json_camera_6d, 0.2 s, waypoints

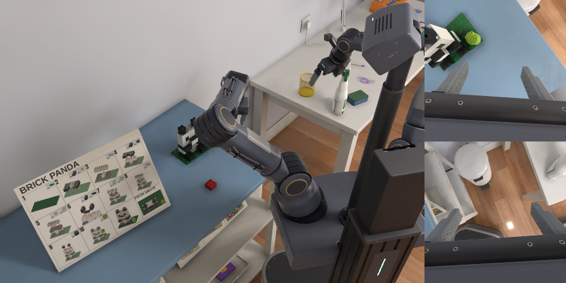R 439 -249 1677, -17 45 88, 87 -35 35, 110. L 64 -76 1585, -7 52 85, 100 1 8, 83. Base. Camera 1193, -3 -73 -68
{"right": {"position": [0.439, -0.249, 1.677], "rotation": [-0.463, -0.821, 0.335, 0.871, -0.350, 0.345], "gripper": 0.110}, "left": {"position": [0.064, -0.076, 1.585], "rotation": [-0.032, -0.852, 0.523, 0.997, 0.010, 0.078], "gripper": 0.083}, "base": [0.000, 0.000, 0.000]}

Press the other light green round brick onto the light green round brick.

{"right": {"position": [0.438, -0.249, 1.677], "rotation": [-0.462, -0.821, 0.334, 0.871, -0.350, 0.345], "gripper": 0.110}, "left": {"position": [0.036, -0.073, 1.551], "rotation": [-0.270, -0.861, 0.431, 0.955, -0.181, 0.236], "gripper": 0.093}, "base": [0.000, 0.000, 0.000]}
